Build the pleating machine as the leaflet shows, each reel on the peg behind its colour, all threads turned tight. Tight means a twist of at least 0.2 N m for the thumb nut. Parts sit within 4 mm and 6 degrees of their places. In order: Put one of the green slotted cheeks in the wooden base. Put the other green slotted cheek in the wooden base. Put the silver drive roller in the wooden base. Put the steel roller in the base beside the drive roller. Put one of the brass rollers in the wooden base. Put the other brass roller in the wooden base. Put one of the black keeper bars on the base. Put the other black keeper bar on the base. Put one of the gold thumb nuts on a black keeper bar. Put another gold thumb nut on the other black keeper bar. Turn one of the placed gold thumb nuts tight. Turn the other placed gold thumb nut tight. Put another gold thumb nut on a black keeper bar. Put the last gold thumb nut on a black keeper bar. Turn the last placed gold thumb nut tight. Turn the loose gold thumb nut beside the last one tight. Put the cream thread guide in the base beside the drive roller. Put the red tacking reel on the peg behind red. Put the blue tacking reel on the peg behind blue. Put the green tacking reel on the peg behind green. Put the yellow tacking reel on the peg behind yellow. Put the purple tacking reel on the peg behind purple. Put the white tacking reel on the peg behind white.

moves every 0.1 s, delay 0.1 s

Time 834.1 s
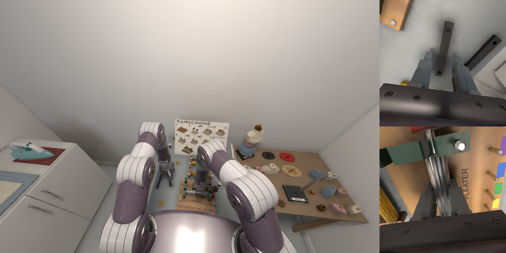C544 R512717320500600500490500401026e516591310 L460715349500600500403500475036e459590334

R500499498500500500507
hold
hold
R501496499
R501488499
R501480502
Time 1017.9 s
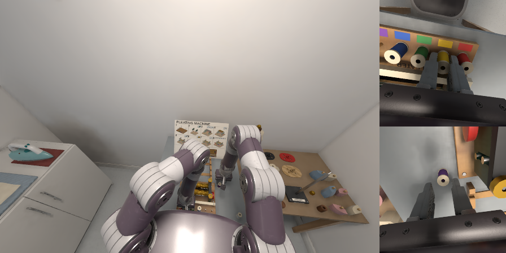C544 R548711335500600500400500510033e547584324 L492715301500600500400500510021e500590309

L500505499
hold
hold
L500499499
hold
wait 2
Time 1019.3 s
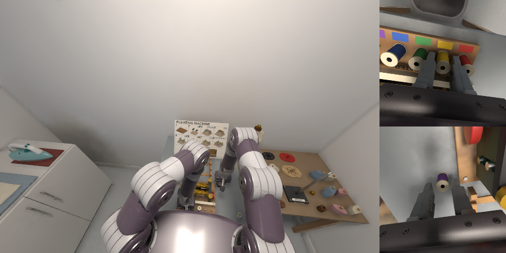C544 R548716334500600500400500510033e547590326 L492717301500600500400500510028e500591309

R500510499501500500478 L499483499
L494479499
R499500499 L486480499
L470485500
R499498499 L455490503500500501522
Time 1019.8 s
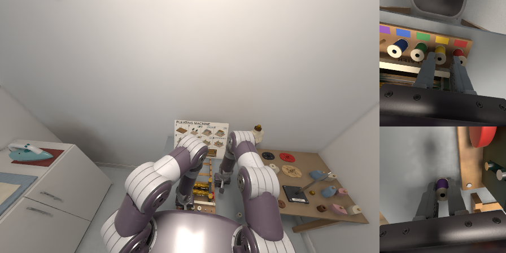C544 R548722334500600500400500510021e547595327 L490709301500600500400500510028e497583309

R499493498 L448490509
R498486494 L448487517
R498481482 L453480527
R497479469 L459473534
R496478456 L465468540
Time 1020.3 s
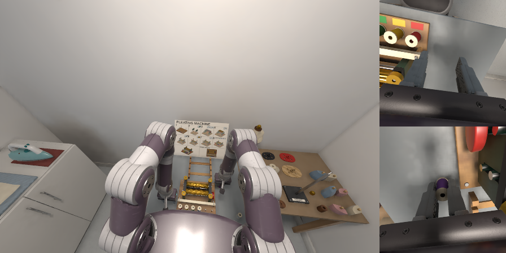C544 R548717331500600501400500510021e547590325 L465702308501600499400501510050e468576320

R495479449499500500500 L471468542
R493480446e491486494 L476472540500500500500e475475486
R490481447e486490496 L480478535e483484487
R484483453 L485487526e489492496
R478486463 L489495515e494499502
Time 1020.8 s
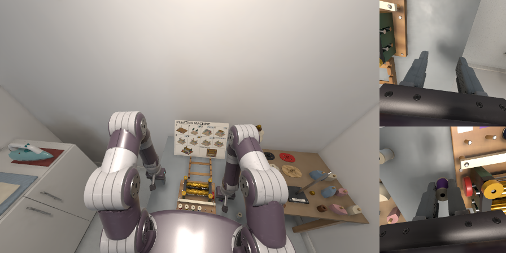C544 R544706306500600501400500510021e543581321 L450687329501600500400501510050e450561315

R470491477 L494499508
R464495490 L498499503501500501500
R462500499
R464503503 L500499499
R474506504
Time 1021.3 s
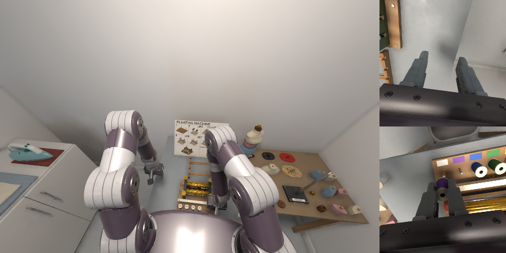C544 R529702296501600500400501510021e520578314 L447686333500600500400500510050e449561315

R484508503
R493506502
hold
hold
hold
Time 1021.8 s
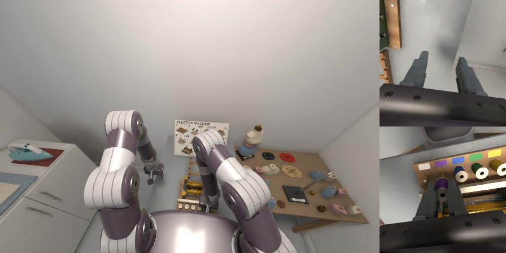C544 R521705297500600500400500510021e512580312 L447686333500600500400500510050e449561315

hold
hold
R502500500 L502499499
hold
hold
hold
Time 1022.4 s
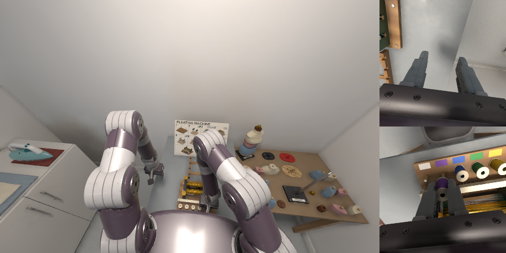C544 R521705297500600500400500510021e512580312 L447686333500600500400500510050e449561315

hold
R500500498
R499503498
R499505498
R499505499
R500504499
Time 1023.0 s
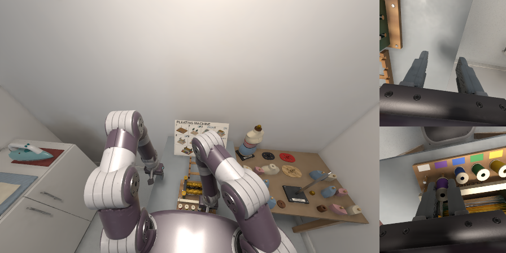C544 R521706297500600500400500510021e512582312 L447686333500600500400500510050e449561315

R501504498
R501505498
R501505499
R500504499
R501504499
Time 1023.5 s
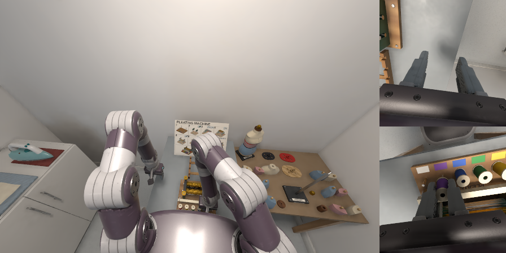C544 R521709297500600500400500510021e511585313 L447686333500600500400500510050e449561315

R501505499
R501505499
R500505499
R500505499
R500505499
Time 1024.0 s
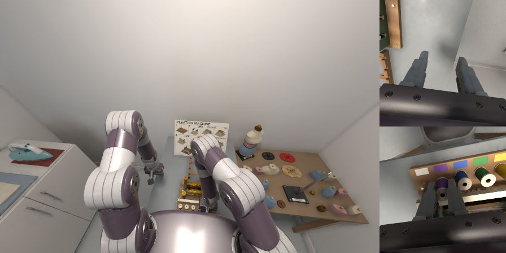C544 R521712297500600500400500510021e510588314 L447686333500600500400500510050e449561315

R501504499
R501504499
R501505499
R500505499
R500505499
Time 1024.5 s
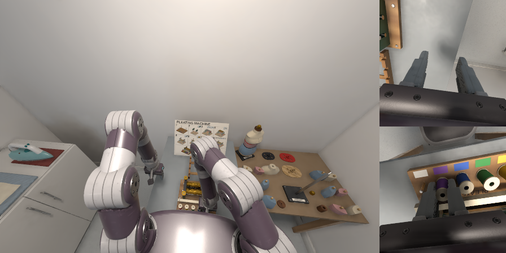C544 R521715297500600500400500510021e510591314 L447686333500600500400500510050e449561315

R501504499
R501504499
R501504499
hold
R501499499
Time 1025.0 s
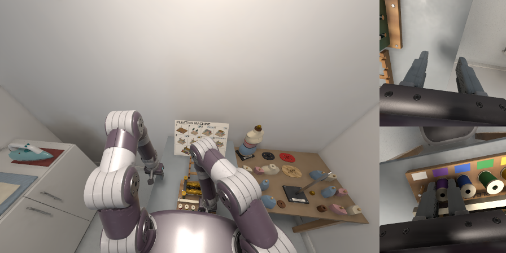C544 R521717297500600500400500510021e510594315 L447686333500600500400500510050e449561315

hold
hold
R500500499
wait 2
R501499499500500500510
R501499499500500500508
hold
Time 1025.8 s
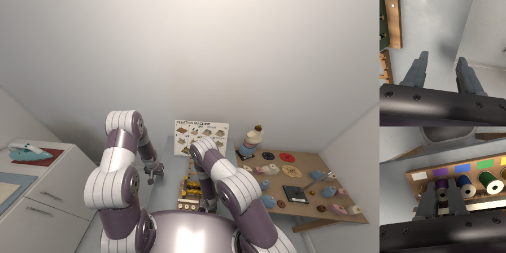C544 R521717297500600500400500510031e510594315 L447686333500600500400500510050e449561315

R500493499
R501485499
R504481499
R509481498
R523485497
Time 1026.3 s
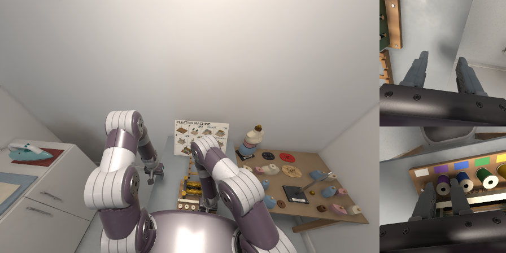C544 R521712297500600500400500510029e511588314 L447686333500600500400500510050e449561315

R538490495500500501515
R551495494
R560497493
R563500491500500499500
R563501490
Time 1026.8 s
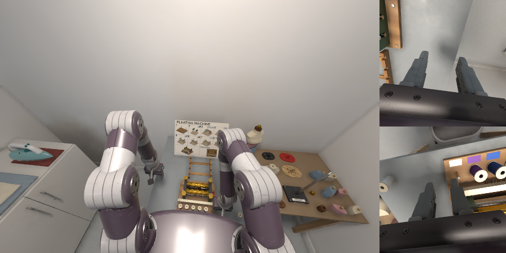C544 R541707295498600500400498510029e540586321 L447686333500600500400500510050e449561315

R557503491
R548504493
R535506495500500498500
R522507498
R511505499
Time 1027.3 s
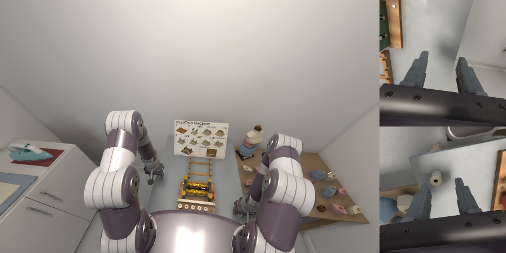C544 R567709291498600500400498510044e580587313 L447685333500600500400500510050e448561315

hold
hold
hold
hold
hold
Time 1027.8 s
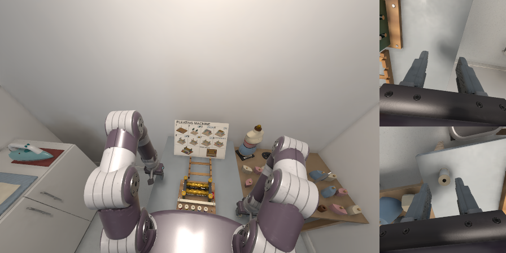C544 R570711291500600500400500510044e583588312 L447686333500600500400499510050e448561315

R499499499
hold
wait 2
R498507498
R496516497
R497521498
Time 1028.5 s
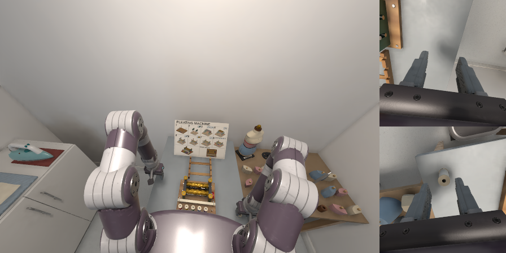C544 R570712291500600500400500510044e583590313 L447686333500600500400499510050e448561315

R499522499
R500517499
R500510499
hold
hold
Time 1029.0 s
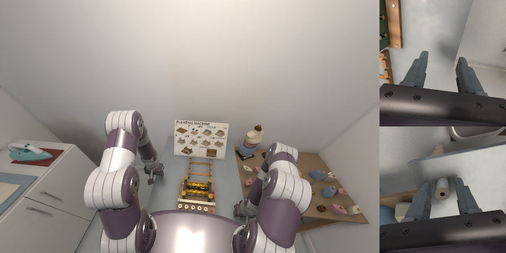C544 R569721290500600500400500510044e583600314 L447686333499600500400499510050e448561315

hold
R500500499500500500467
hold
hold
hold
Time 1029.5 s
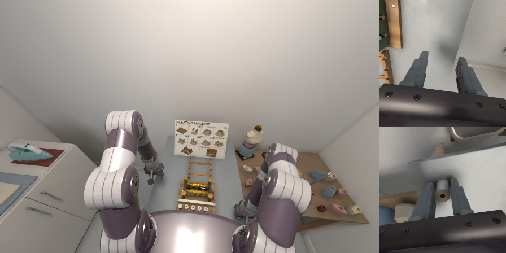C544 R569722290499600500400500510021e583601314 L447686333500600500400499510050e448561315

R499499500
hold
R499495499
R498490499
R490484500
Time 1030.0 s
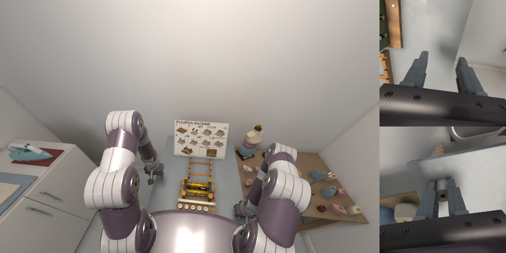C544 R569721290500600500400500510021e583600315 L447686333499600500400499510050e448561315

R477481502
R464478504
R454478506e430482520 Le500500499
R448479506
R447481506
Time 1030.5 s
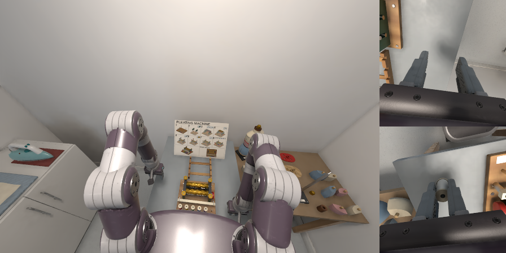C544 R556711292501600499400501510021e561591321 L447686333499600500400499510050e448561315

R451484505
R459487504
R469493503
R480499501
R488502501
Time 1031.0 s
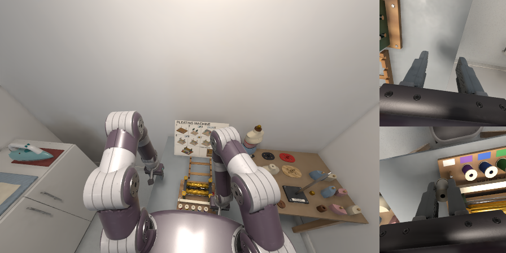C544 R533704295501600500400501510021e526581318 L447686333500600500400500510050e449562315

hold
hold
hold
hold
hold
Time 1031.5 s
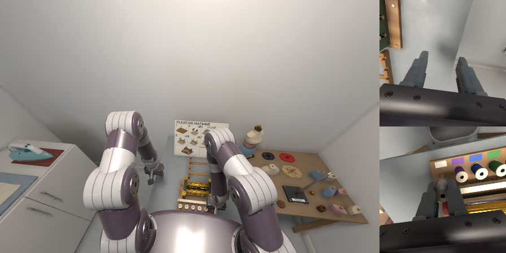C544 R530705296500600500400500510021e522582316 L447686333500600500400500510050e449562315

R501499500
hold
hold
R501500499
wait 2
R500501498
R500504498
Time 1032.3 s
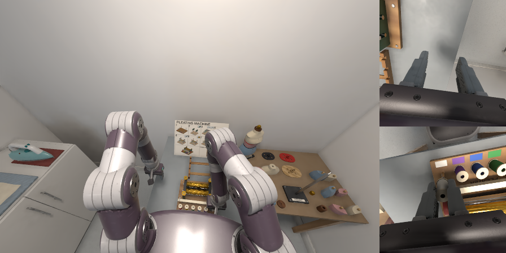C544 R530705296500600500400500510021e523582316 L447686333500600500400500510050e449562315

R500505498
R500505498
R501505499
R501505499
R501505499
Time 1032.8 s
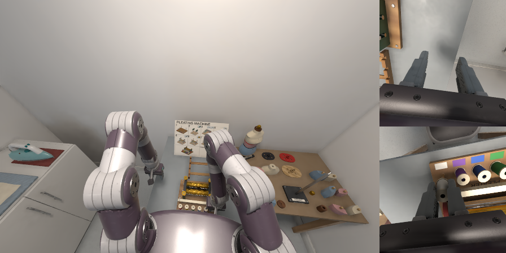C544 R530708296500600500400500510021e522585317 L447686333500600500400500510050e449562315

R500505499
R500505499
R500504499
R501505499
R501505499
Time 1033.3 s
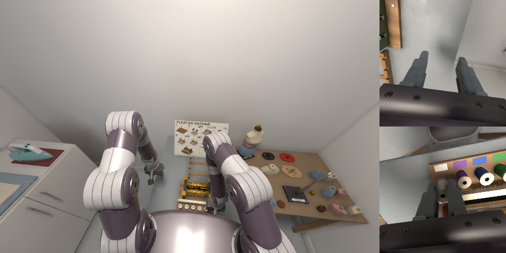C544 R530711296500600500400500510021e522588318 L447686333500600500400500510050e449562315

R500505499
R500505499
R500505499
R501505499
R501505499
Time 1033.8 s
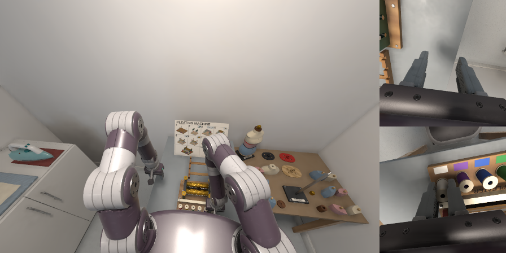C544 R530714296500600500400500510021e521591319 L447686333500600500400500510050e449562315

R501504499
R500504499
R500505499
R500505499
R501505499
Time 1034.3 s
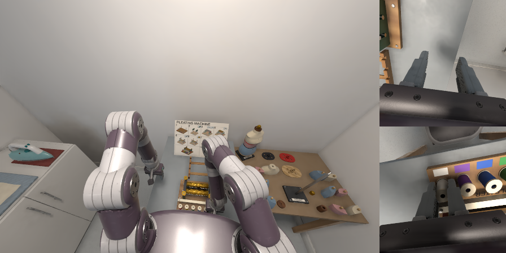C544 R530717296500600500400500510021e521595319 L447686333500600500400500510050e449562315

hold
hold
R500499499
hold
hold
R501500499
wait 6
R500499499500500500510
